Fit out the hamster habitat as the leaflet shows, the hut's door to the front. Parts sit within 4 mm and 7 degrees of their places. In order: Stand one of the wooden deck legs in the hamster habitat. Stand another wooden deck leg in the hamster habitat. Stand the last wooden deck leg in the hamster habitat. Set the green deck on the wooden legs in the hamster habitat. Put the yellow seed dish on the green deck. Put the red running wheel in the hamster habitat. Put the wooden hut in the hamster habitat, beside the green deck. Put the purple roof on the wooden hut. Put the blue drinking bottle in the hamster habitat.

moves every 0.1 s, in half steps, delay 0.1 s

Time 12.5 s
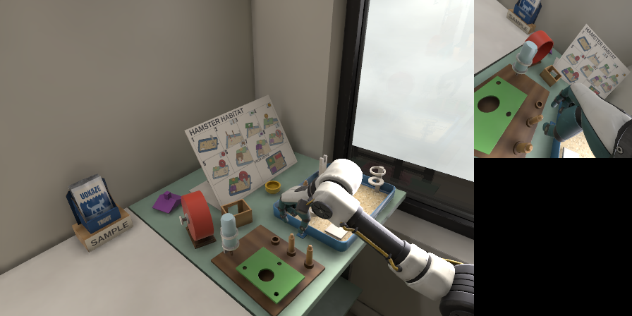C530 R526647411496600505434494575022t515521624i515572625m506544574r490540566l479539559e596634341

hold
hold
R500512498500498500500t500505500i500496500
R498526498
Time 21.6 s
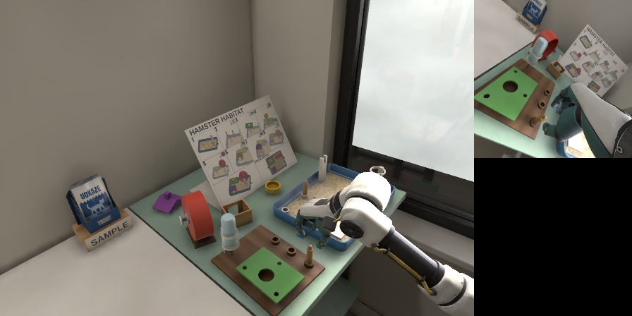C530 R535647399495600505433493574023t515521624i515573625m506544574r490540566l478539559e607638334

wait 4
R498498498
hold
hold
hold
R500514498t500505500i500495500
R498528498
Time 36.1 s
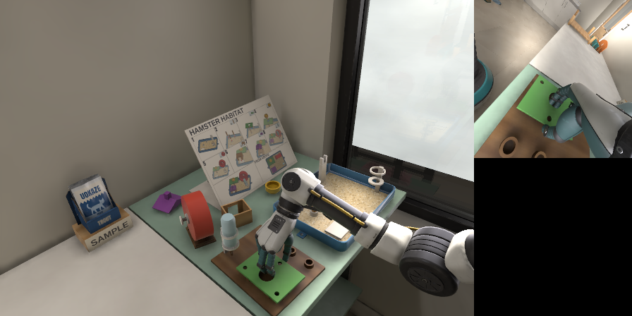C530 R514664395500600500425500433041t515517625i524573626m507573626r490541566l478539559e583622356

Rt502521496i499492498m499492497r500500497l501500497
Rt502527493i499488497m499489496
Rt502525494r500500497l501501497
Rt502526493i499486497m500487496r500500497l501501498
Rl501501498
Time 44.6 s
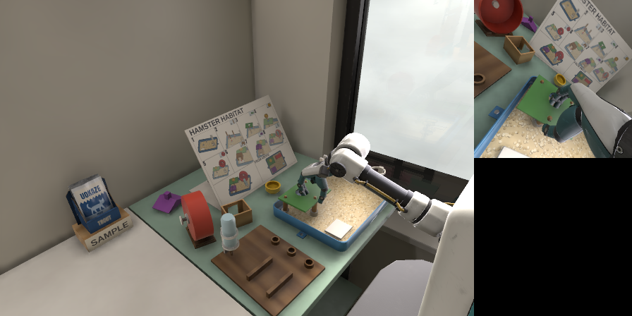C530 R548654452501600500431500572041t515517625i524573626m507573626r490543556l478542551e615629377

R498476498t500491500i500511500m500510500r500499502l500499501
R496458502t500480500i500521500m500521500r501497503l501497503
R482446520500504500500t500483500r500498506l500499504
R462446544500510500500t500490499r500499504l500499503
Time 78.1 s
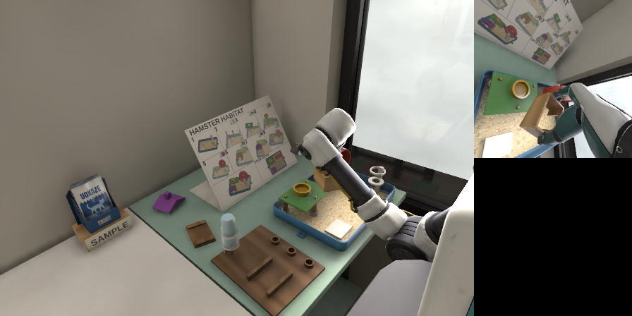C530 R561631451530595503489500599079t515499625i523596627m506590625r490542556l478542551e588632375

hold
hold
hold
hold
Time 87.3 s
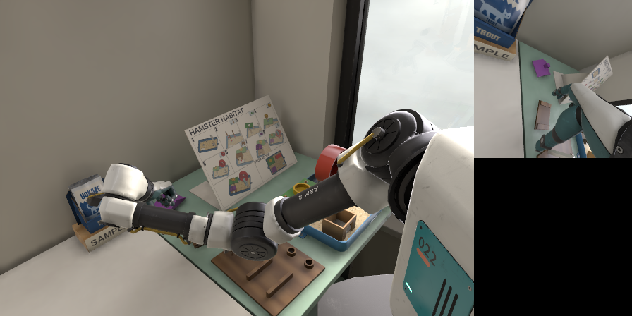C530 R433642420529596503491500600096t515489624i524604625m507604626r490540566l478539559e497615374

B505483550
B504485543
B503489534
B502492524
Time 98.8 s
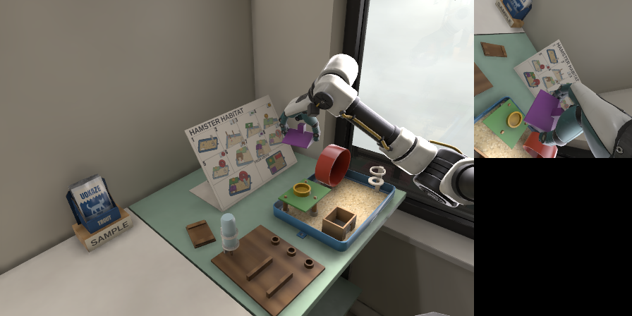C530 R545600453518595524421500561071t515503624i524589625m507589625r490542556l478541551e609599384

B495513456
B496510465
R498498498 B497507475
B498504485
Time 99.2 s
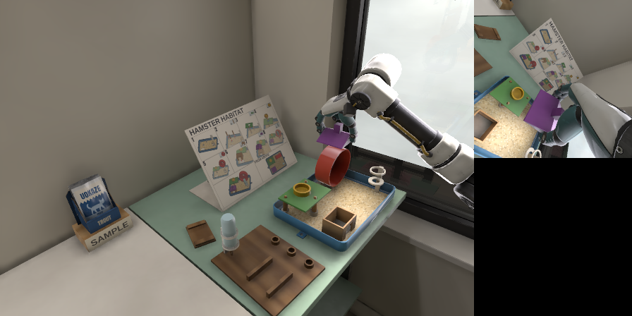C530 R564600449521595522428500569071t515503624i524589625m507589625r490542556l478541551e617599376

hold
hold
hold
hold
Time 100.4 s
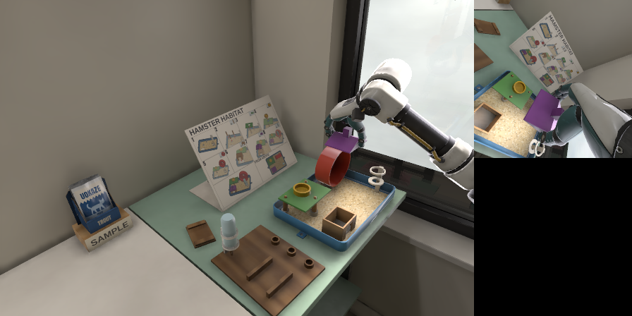C530 R567604447522595521430500571071t516503624i524589625m506589625r490543556l478542551e622600372

R490592455
R490594457
R490594459
R490594463t499516500
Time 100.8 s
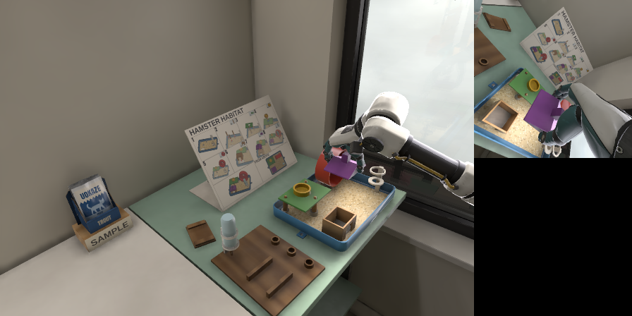C530 R566623438522595521430500571071t516503624i524589625m506589625r490543556l478542551e629608362

R491594467500498500500
R491588471
R494578476
R494564482
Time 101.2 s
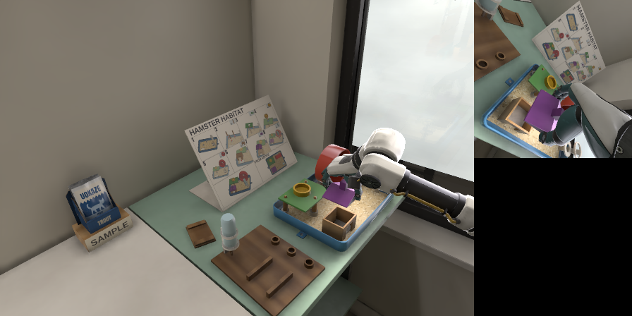C530 R564641432521595522429500571071t515503624i524589625m506589625r490543556l478542551e628618353

R497548490
R497534494
R498518498
R498504498
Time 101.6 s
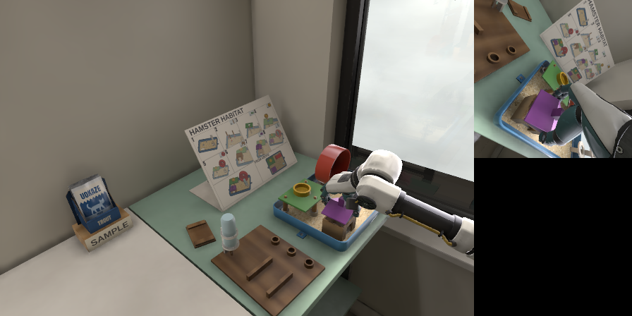C530 R564650431521595522429500571071t515503624i524589625m506589625r490543556l478542551e626623349

hold
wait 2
R500496498
R500498500
hold
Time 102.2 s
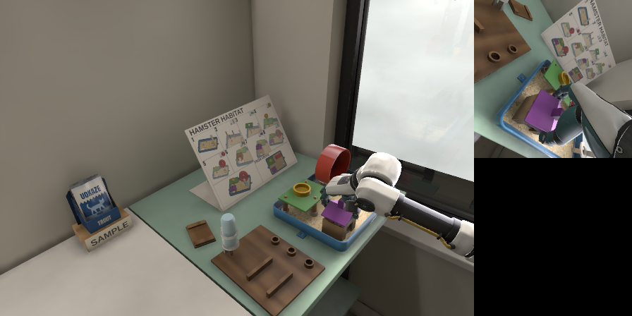C530 R564651431521595522429500571071t515503624i524589625m506589625r490543556l478542551e626623349

hold
hold
R496498498502500498500
R494500497504502496500
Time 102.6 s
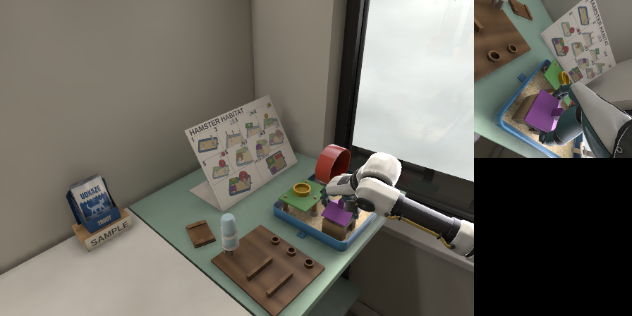C530 R564651431522595522429500571071t515503624i524589625m506589625r490543556l478542551e625623348

R494506497
R498508496
R500510500
R500510498
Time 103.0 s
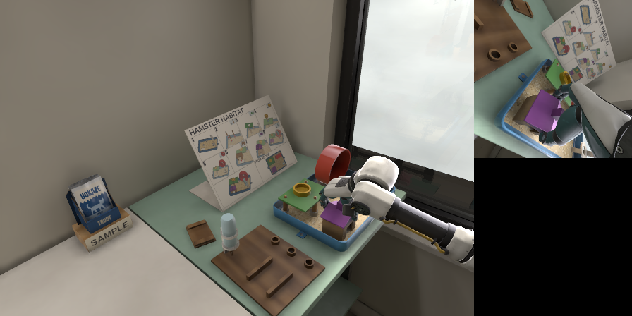C530 R563653431523595523430500571071t515503624i524589625m506589625r490543556l478542551e623625347

R500510498
R498506498
R498504498
hold
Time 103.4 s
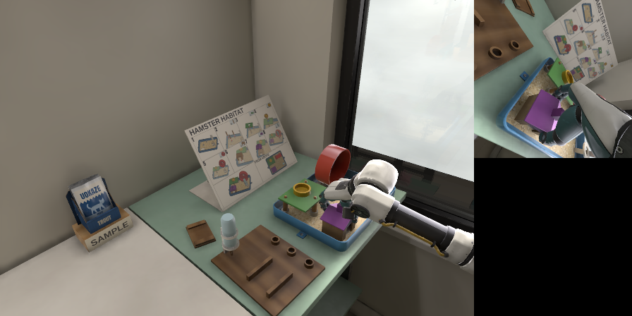C530 R563655431523595523430500571071t514503624i523589625m506589625r490543556l478542551e622626346

R500500498
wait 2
R498498498t500508500i500496500m500497500
R498496496t499500500i500500501m500499500
R498494496t500498500i500502500m500502500
R498490496t500496500i500504500m500504500
R495476494t501491500i500512499m500511500r500499502l500499501
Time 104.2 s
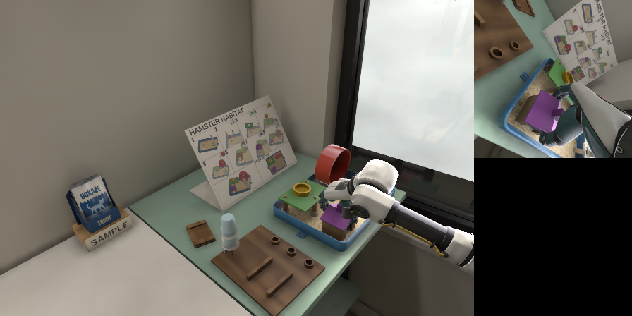C530 R563655431523595523430500571075t514501624i523591625m506591625r490543556l478542551e622626346

R489458489t501490500i500511500m500511500r500497503l501497503
R478434484498498502500t501494500r500498506l501498505
R466418477496494502500r500499504
R441416475492488505500
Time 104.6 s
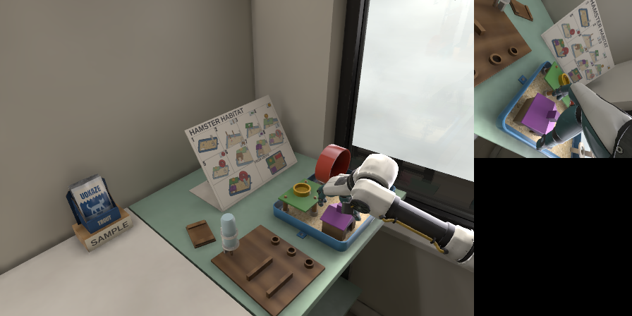C530 R561646429522595522429500571096t515491624i524603625m506602626r490540560l479539555e621624349

R417426472490484505500r500500502l500501503
R395436472489482507500r500500502l500500504
R387446470489480507500r500500502
R383452473487480507500r500500502
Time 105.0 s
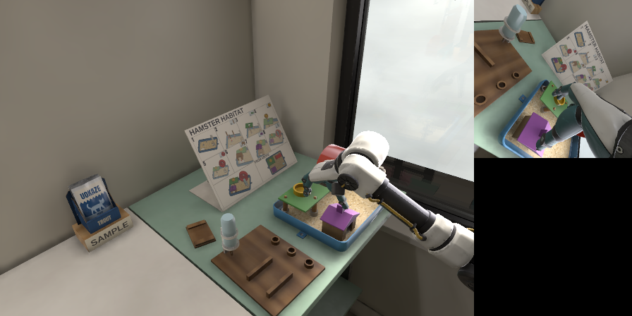C530 R545633424517597519422501563096t515491624i524602625m506602625r490540563l478539559e598628352

R385458473489480507500r500500502
R383464473489480507500r500500502
R381468471489480507500
R381472471489482507500
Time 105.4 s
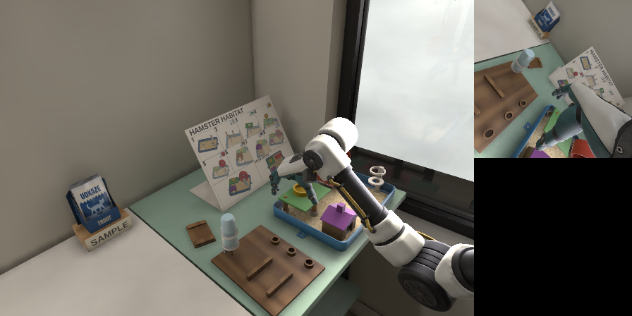C530 R522626419510599512415502552096t515491624i524602625m506602625r490540565l478539560e572625351

R379476471489482507500
R381484473489482507500
R385492475489480509500
R401504477491484507500
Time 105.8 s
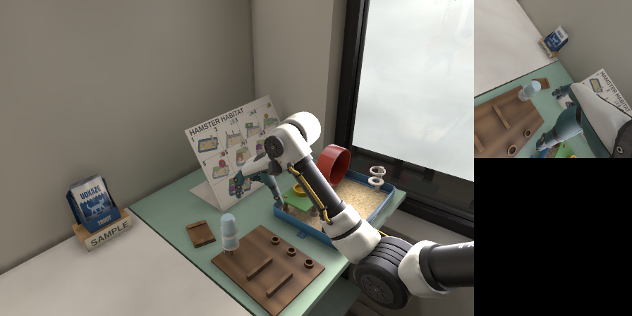C530 R502623414506600506409502542096t515491624i524602625m506602625r490540566l478539560e557619349

R418514482493486507500
R444524485494490505500
R467526491496492504500
R485518493
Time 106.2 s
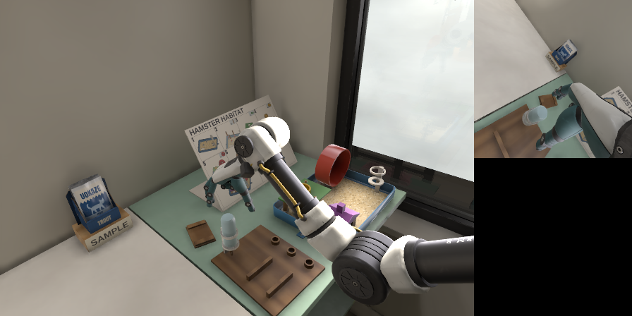C530 R485626411502600501406501533096t515491624i524602625m506602625r490540566l478539560e548613347

R496508496498498502500
hold
hold
hold
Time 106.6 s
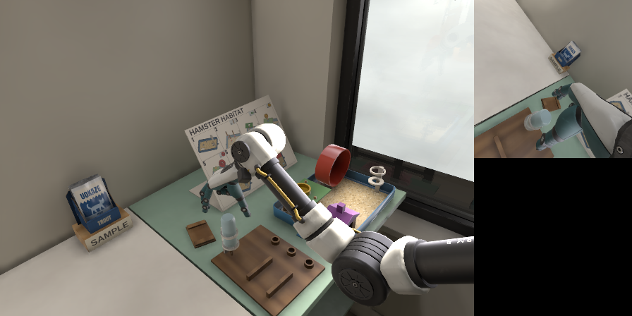C530 R483629410500600499405500531096t515491624i524602625m506602625r490540566l478539560e548614347

hold
hold
R502496496
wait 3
R502524498t500505500i500494500m501495500
R502548498
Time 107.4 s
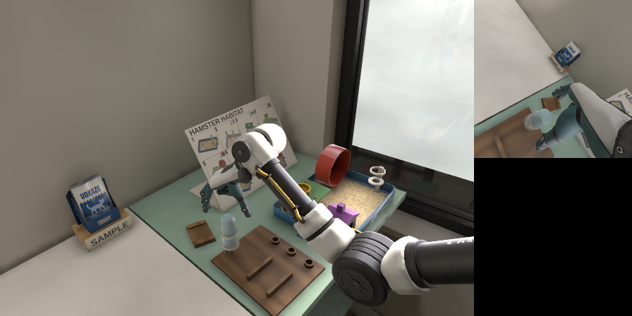C530 R484630410500600499405500531094t515493624i523601625m506601625r490540566l478539560e548614347

R504556496t500505500i500495500
R502538496502500500500t500504500i500495500m500495500
R500518496t500505500i500495500
Rt500505500i500495500m500495500
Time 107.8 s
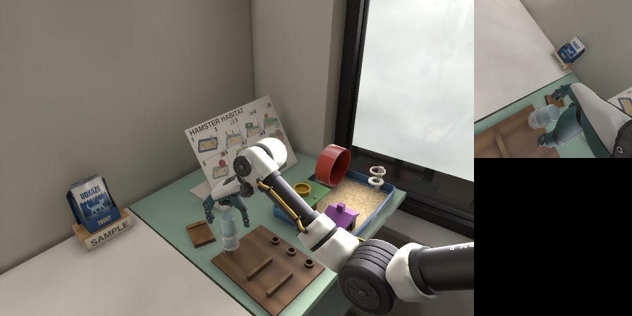C530 R484639410500600499405501531080t515499624i523593625m507595625r490540566l478539560e551617345

R500498498t500505500i500495500m500495500
Rt500505500i500495500m500495500
Rt500505500i500495500m500495500
Rt500505500i500495500m500495500
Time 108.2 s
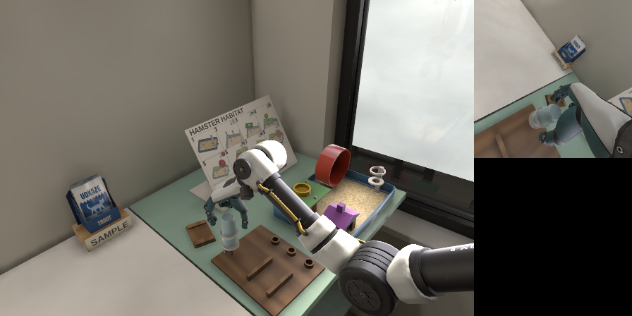C530 R484639410500600500405500531068t515505624i523587625m507589625r490540566l478539560e551617345

Rt500505500i500495500m500495500
Rt500504500i500495500m500495500
Rt500504500i500495500m500495500
Rt500504500i500495500m500495500
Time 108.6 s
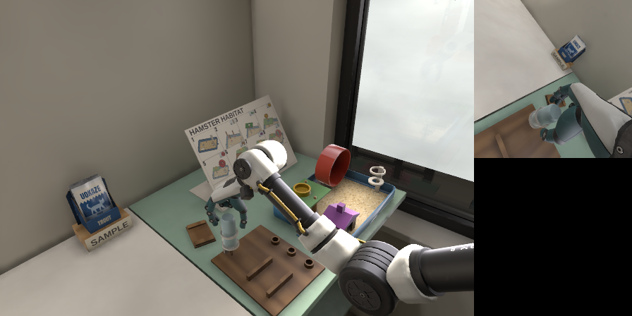C530 R484639410500600500405500531057t515510624i523581625m507583625r490540566l478539560e551617345

Rt500504500i500495500m500495500
Rt500504500i500495500m500495500
Rt500504500i500495500m500495500
Rt500504500i500495500m500495500
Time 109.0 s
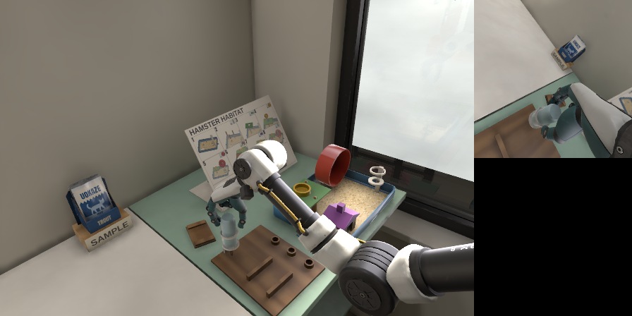C530 R484639410500600500405500531046t515515624i523575625m506577625r490540566l478539560e551617345

Rt500504500i500495500m500495500
Rt500504500i500495500m500495500
Rt500504500i500495500m500495500
Rt500504500i501500500m500495500
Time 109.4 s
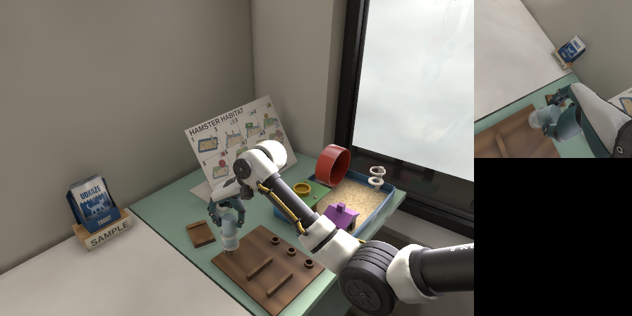C530 R484639410500600500405500531035t515520624i523569626m506570626r490540566l478539560e551617345

Rt500501500i500501500m500494500
Rt500503499i500497499m500498499
Rt500508498i499494499m500496498r500500498l501500498
Rt500509499r500500497
Rt500510498l501500497
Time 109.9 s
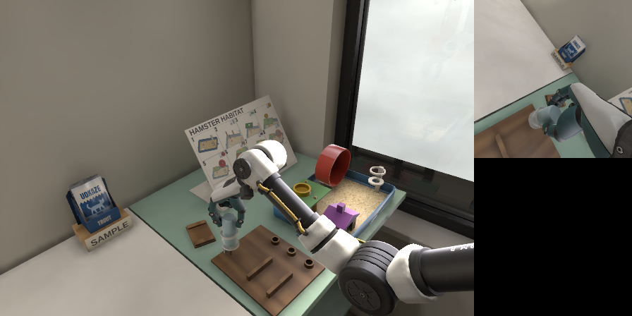C530 R484639410500600500405500531033t515521624i524568625m506568625r490540565l479539559e551617345

Ri499495499m500496499r500500497
Rt501510498r500500497l501500497
hold
Rm499495498r500500497l500500498
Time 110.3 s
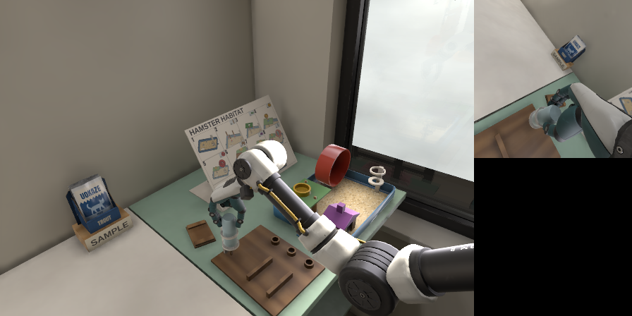C530 R484639410500600500405500531032t515522624i523568626m507569626r490540561l479539555e551618345

R500486496l500500498
R500468498
R500442498i500494499r500501498l500501498
R500420498
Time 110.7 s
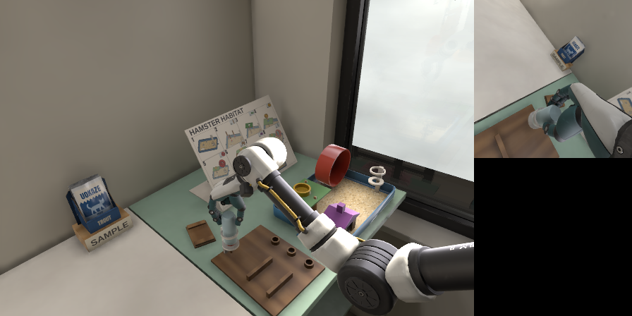C530 R484634410500600500405500531032t515522624i523568626m506568625r490540558l479540553e550616346

R502400498
R504388498r499501499l500501499
R525396510500504500500
R561428526500508500500
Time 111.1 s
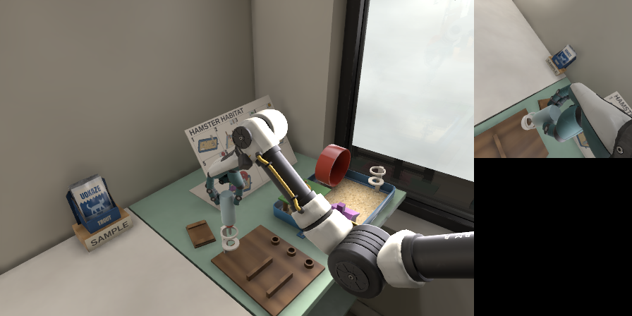C530 R485615411500600500405500532032t515522624i524568626m506568625r490541557l478541552e546609350

R592460544500510500500r500501499l500501499
R607478550500512500500
R609484552500512500500
R609486550500512500500
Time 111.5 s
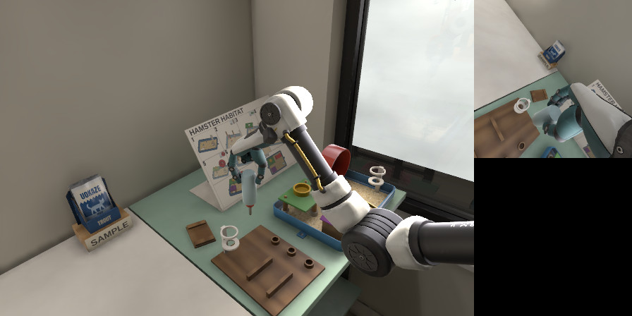C530 R504610420500600500408500539032t515522624i524568626m506568625r490542556l478542551e560611361

R607490548500512500500
R609490550500512500500
R609492550500512500500
R609492552500512500500
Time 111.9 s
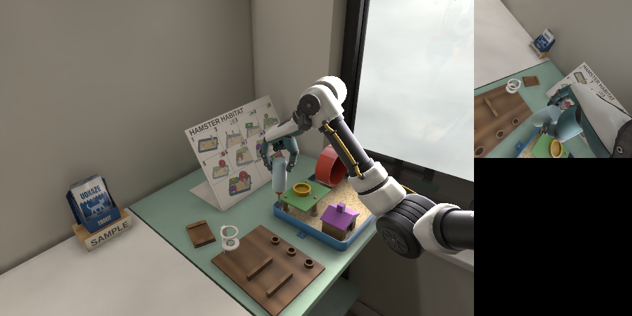C530 R525609430500600500411500546032t515522624i524568626m506568625r490542556l478542551e581610370

R607492550500512500500
R609494550500512500500
R607494548500512500500
R607494550500512500500
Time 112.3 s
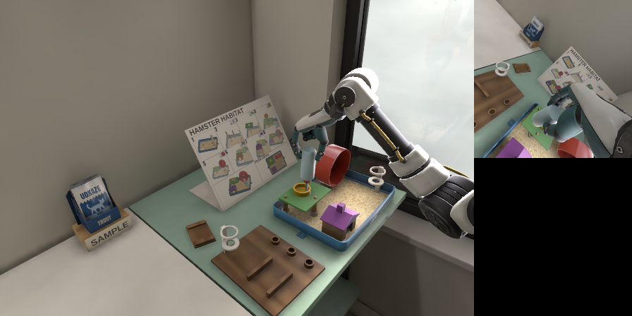C530 R545608441500600500415500553032t515522624i524568626m506568625r490542556l478542551e605604375

R607496550500512500500
R609498552502512500500
R609498550502512500500
R609498550502512500500
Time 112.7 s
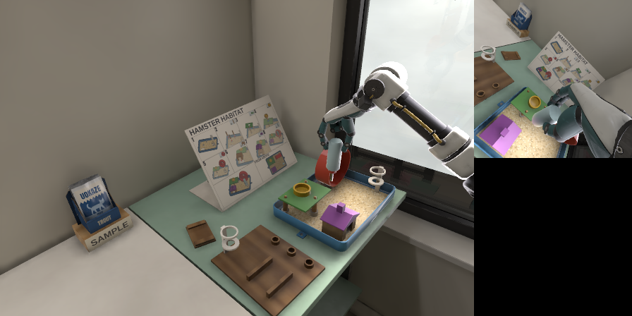C530 R566609451500600500419500559032t515522624i524568626m506568625r490542556l478542551e624593375

R609498550500512500500
R607500550500512500500
R607504550500512500500
R607506550502512498500
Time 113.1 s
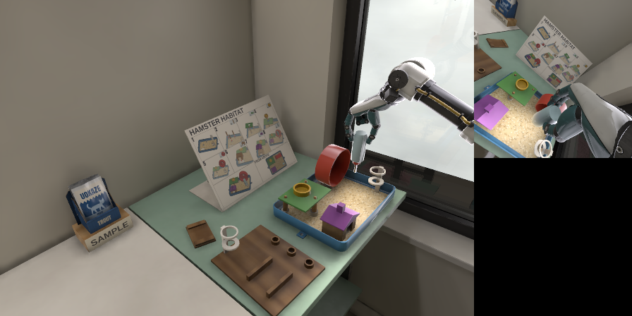C530 R586609461500600500424500565032t515522624i524568626m506568625r490542556l478542551e633584375

R601514547502512498500t500511498i499493498m501495498r500501500
R588526540502512500500t500513498i498492498m501494498
R563544526500508500500
R533558513t501514497
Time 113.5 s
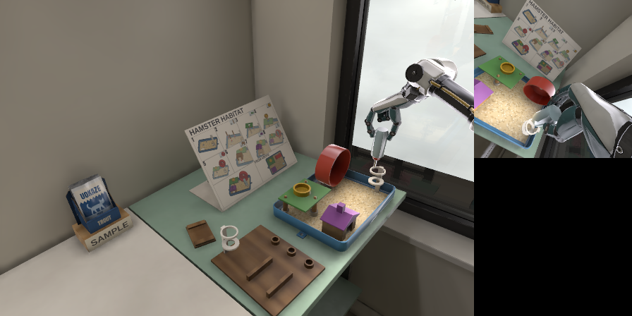C530 R602613469500600500429499570032t515521624i524567625m507568625r490543556l478542551e633582376

R508558501
R500548496
R497530494
R499512494
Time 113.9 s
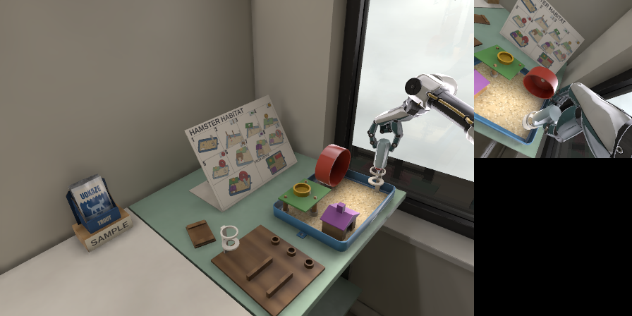C530 R605625470500600500429500571031t515522624i523568625m507568625r490543556l478542551e631585375

hold
hold
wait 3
R497496494
hold
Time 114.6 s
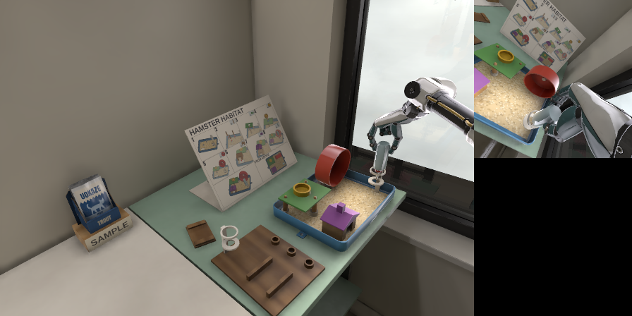C530 R605625470500600500430500571031t515522624i523568625m507568625r490543556l478542551e631586375

hold
R499494494
hold
hold
R498498498496500498500
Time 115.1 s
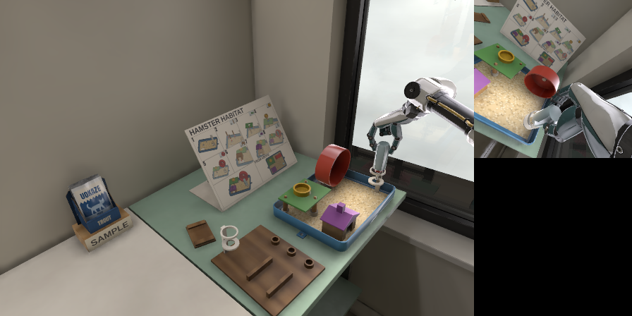C530 R605625470500600500430500571031t515522624i523568625m507568625r490543556l478542551e632586375

R496502500492500499500
R492506501492500499500
R494512497
R497518494
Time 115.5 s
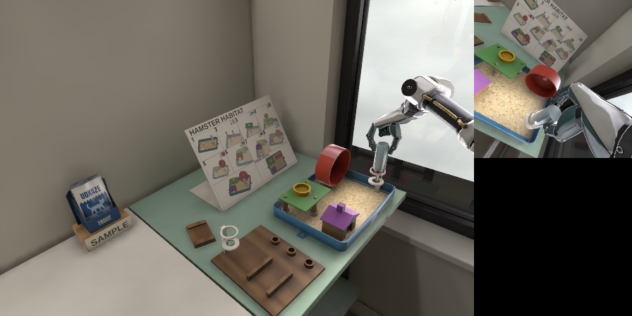C530 R604626471501600496430503571031t515522624i523568625m507568625r490543556l478542551e625587377

R501522494
R502528496
R500532496
R499530494
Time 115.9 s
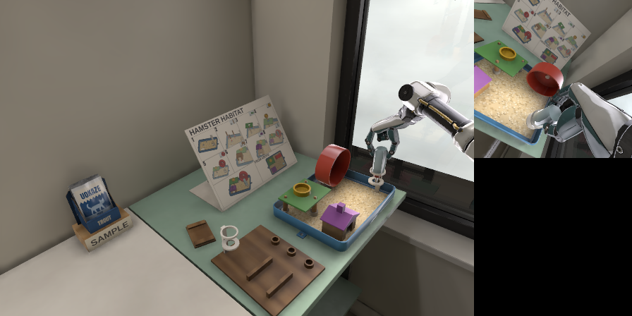C530 R604632471501600496430504571031t515522624i523568625m507568625r490543556l478542551e624589377

R499524494
R499518494
R500514496
R500506496t502514498
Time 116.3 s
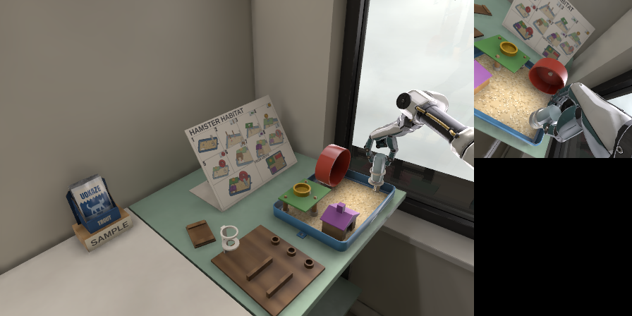C530 R604637470501600496430504571031t515522624i523568625m507568625r490543556l478542551e623590377

hold
hold
R500498496t501507499i500496499m500497499
R500496496t500500499i500499500m500499500
